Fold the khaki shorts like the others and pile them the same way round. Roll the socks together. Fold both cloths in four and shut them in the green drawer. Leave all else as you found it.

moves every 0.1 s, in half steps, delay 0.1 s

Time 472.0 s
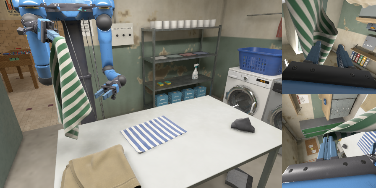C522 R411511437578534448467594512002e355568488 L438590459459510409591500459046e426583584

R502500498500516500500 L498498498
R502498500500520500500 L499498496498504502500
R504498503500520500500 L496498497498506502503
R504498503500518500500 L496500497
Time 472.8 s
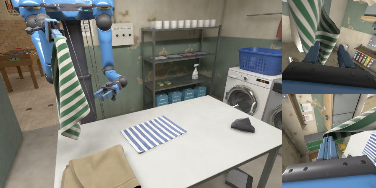C522 R413511437562534429471594520002e363568494 L437589458453507412588500453052e428584581

R504498501500518500500 L497498495498504502500
R504500503500520500500 L497498495498506502500
R504500501500520502500 L497498495498506502503
R504498501500518502500 L497500495
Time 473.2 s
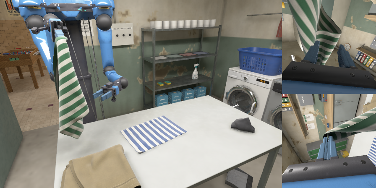C522 R413511437551534421474594524002e368568498 L436589456449505414586500449055e429584579

R504498501500518500500 L495498493498504500500
R504500499500520500500 L495498493498506502500
R504500499500520500500 L495498493498506502500
R504498501500518500500 L497498493
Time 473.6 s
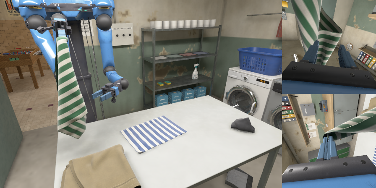C522 R414511437538535414478593528002e372567501 L435589455446503416584500446055e431584576

R504498501500518500500 L497500495498504502504
R504500501498520500500 L497500495498506502500
R502500498498520500500 L497498495498506502506
R500500498500518500500 L496498497
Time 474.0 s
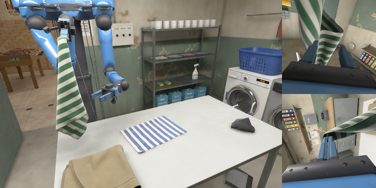C522 R415511437525534409482594530002e377566504 L434589454443501418582500443061e432584574

R500500500500516500500 L496498497500504500500
R500498502500510500500
hold
hold
